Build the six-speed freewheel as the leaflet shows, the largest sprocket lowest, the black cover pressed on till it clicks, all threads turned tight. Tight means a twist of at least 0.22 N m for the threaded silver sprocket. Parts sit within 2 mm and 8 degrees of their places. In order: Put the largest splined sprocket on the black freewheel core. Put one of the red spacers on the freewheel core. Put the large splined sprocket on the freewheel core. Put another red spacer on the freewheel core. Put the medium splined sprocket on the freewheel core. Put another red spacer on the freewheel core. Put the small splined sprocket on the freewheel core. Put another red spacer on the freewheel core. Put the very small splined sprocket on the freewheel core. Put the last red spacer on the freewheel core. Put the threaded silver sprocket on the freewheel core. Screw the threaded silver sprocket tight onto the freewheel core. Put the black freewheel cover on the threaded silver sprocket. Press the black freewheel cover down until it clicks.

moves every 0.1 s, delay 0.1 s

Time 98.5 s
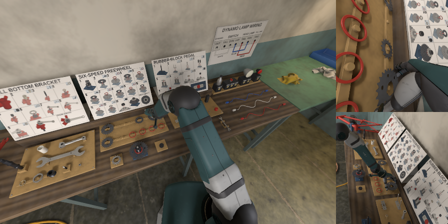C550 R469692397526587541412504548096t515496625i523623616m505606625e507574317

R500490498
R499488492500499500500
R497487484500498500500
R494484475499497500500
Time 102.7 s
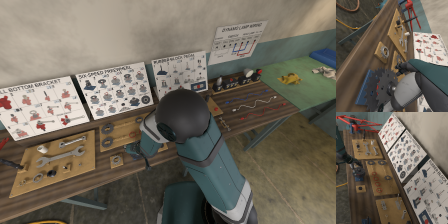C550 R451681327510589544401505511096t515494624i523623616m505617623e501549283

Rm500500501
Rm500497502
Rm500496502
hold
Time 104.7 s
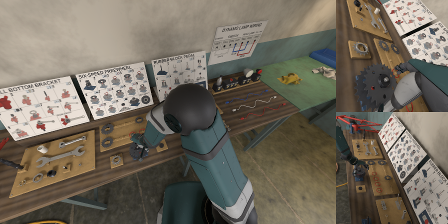C550 R455681333504600508422498562096t515495624i523620617m505619623e505549287

R495500503499502501500
R495500500500499500500
R497500497
R496499494500498500500
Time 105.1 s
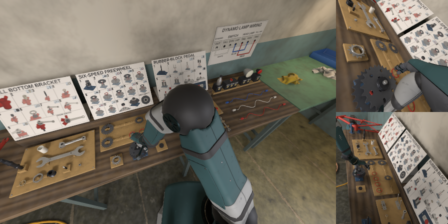C550 R453681333502600505424498565096t514492624i523620617m505619623e504549288

R495499491500498500500
R494500490500497500500
R494500490500497500500
R495500493
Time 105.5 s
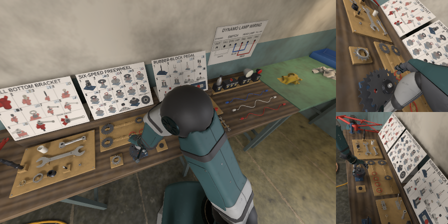C550 R451681330502600505422498562096t514492623i523620617m505619623e503549286

R496500495500499501500
R497500498
R498500499500499500500
hold
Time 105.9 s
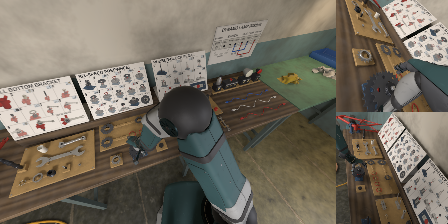C550 R450681328502600506421498561096t515492624i523620617m505619623e503549285

hold
Rm500494502
R500500501m499492502
Rm499492502
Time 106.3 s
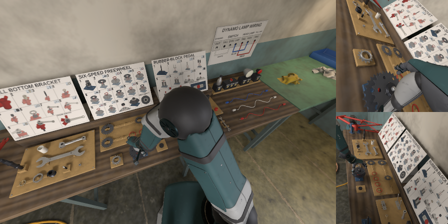C550 R450681328502600506420498561096t515492624i523621617m505616624e503549285

Rm500493502
Rm500494501
hold
Rm500497500
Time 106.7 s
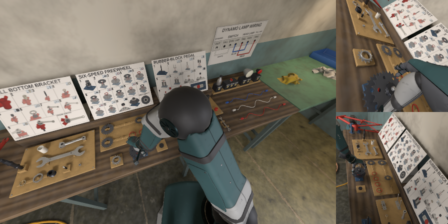C550 R450681328502600506421498561096t515492624i523621617m504605626e503549285

Rm500497500
Ri501503498
Rm500498500
Rm500498499
Ri500503498
R500499500500501501500m500498499
R500499501498505502500m500496500
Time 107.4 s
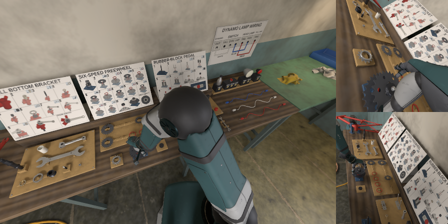C550 R450681328502600506421498561096t515492624i523621617m504603625e503549285

R500499501495508504500m500494500
R501499501495510505500m500492501
R501499501495510506500i500503498
R501500501497507504500m501492500
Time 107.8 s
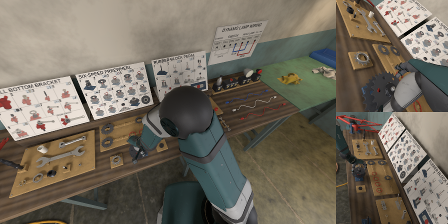C550 R450681328497600500427497569096t515491624i523622617m504602625e503549285

R501502500
R500503500
R500504499
R500505499
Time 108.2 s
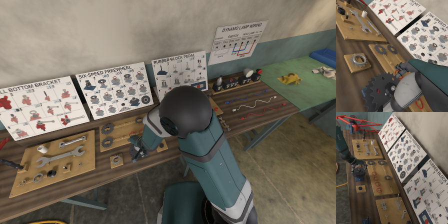C550 R450681328493600498432497573096t515490623i523623616m504600625e503549286

R501507500
R500508500m499502501
R500507500m499504500
R500504500m499505500
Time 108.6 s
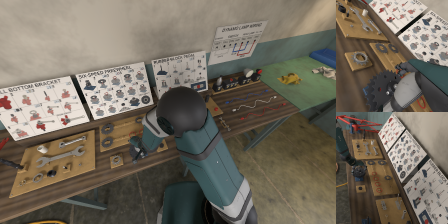C550 R450684328493600498432497573096t516492624i523623616m504598625e501551288

Rm499505500
hold
Rm500501500
Rt500501500m500507499
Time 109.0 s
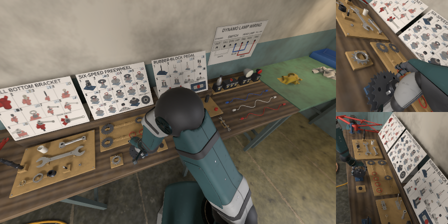C550 R450685328493600498432497573096t516492624i523623616m503604625e500552288

Rt500501500
Rt500501500
Rt500501500m500504500
hold
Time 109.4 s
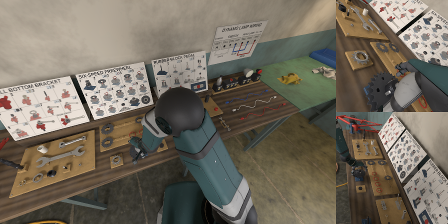C550 R450685328493600498432497573096t516491623i523623616m503611625e500552288

hold
hold
Rt500501501
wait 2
R501497499t500501500
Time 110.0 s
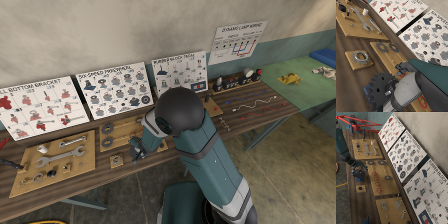C550 R450685328493600498432497573096t516491624i523623616m503613625e500552288

R502492497
R502485498
R501479499
R501476499m501500500
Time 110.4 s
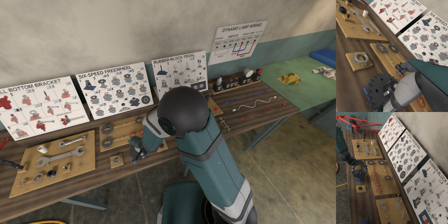C550 R450682327493600498432497573096t516492624i523623616m503613625e503550286

R500476500
R500484500
hold
hold
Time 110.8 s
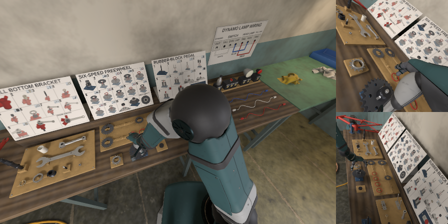C550 R451673327493600498432497573096t516492624i523623616m504613625e508544281

hold
hold
Ri499499501m500493501
Rt500498500i496493504m500464497
Rt500497500i494487507m501440476
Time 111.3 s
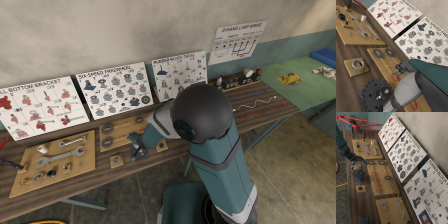C550 R451673327493600498432497573096t516492624i523623616m504612625e508544281

Rt500496500i494485507m502444456
Rm502467455
hold
hold
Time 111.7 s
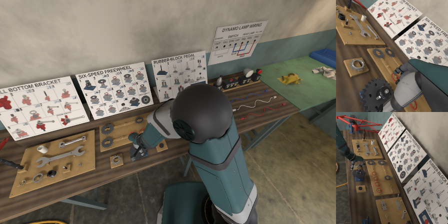C550 R451673327493600498432497573073t516489623i516608623m506546586e508544281

Rm500499496
R500500501t499510502i499494502
R497499507t499517502i499488502
R493498514500501500500
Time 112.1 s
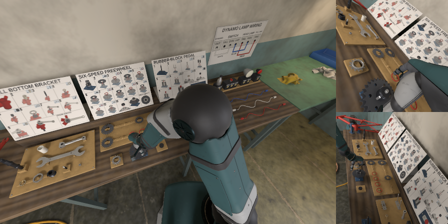C550 R451673327493600498432497573069t516490623i516605624m506543575e508544281

R488499524500501499500t500511500i500488500
R485500532501500498500t500508499i500490499
R481503539501500498500t500503500i500491500
R479507544501500498500t500503500
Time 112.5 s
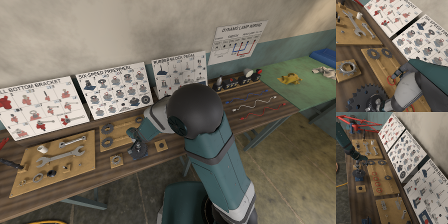C550 R446672337495600499432498573044t515507625i515588625m506543574e506547285

R480517542502499497500t500504500i500497500
R483526536t501508500i501494500m500500498
R488529525501499499500t500500499i500498500m500501500
R493525517501500500500t500498500i500501500m500500501
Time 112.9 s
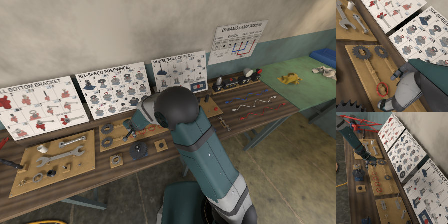C550 R437679354499600500431499573036t515512625i515582625m506543574e499558296

R496519511m500500501
R497514507
R499508503
hold
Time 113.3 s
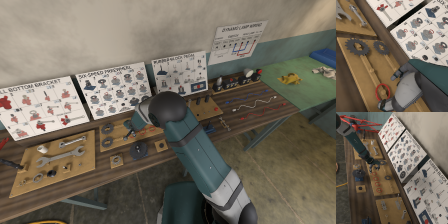C550 R435688359499600501432499573038t515510624i515583625m506543574e494566301

hold
hold
R500504501
R500509500
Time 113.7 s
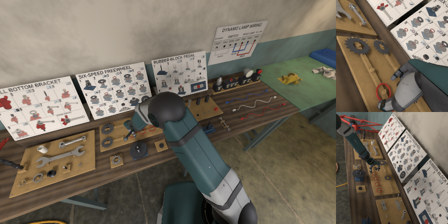C550 R435689359499600501432499573038t515510625i515583625m506543574e494566301

R501510500
R501509500500500500500
R500507500
R500505500
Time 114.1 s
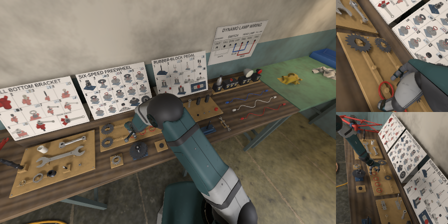C550 R435693359499600501432499573038t515510625i515583625m506543574e493569303

R500503500
hold
hold
hold
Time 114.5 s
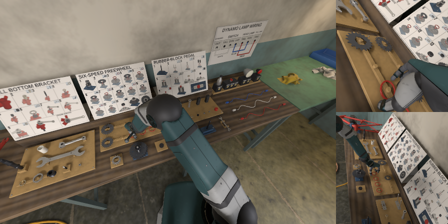C550 R435694359499600501432499573038t515510625i515583625m506543574e493570303

Rt500505500i500495500
hold
Rt500505500i500495500
Rt500504500i500495500
Rt500504500i500495500
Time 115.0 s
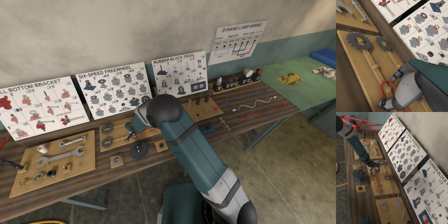C550 R435694359499600501432499573031t515515625i515578625m506543574e493570303

Rt500504500i500495500
Rt500499500i500499500
Rt500503499i500496499
Rt501508499i501492499m500500497
Rt501511498i501490498
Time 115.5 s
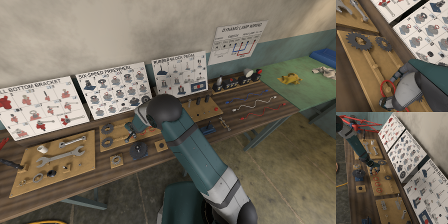C550 R435694359499600501432499573027t515517624i515574625m506543573e493570303

Rm500500497
Rt501511498i501489498m500500497
Rm500500497
Rm500500497
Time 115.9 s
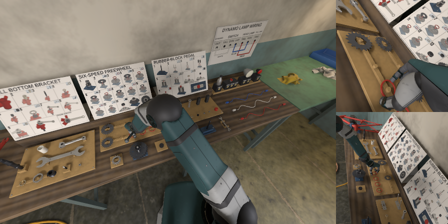C550 R435694359499600501432499573026t515518624i515573625m506544570e493570303

Rm500500497
R501498500
R501494500t500511499m500500497
R500488499
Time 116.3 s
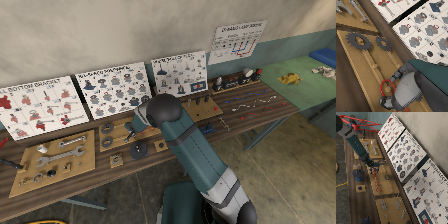C550 R435693359499600501432499573026t515518624i515573625m506544566e493570303

R500483499m500500497
R500477499
R501470499
R504466493m500502499
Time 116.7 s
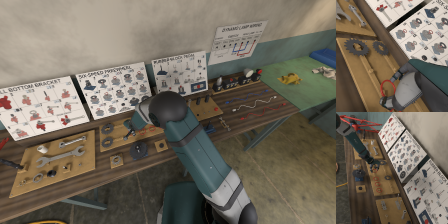C550 R435685359499600501432499573026t515518624i515573625m506544563e495565301

R509466483500499500500
R515474472
R519488463500498500500
R521498459499497500500
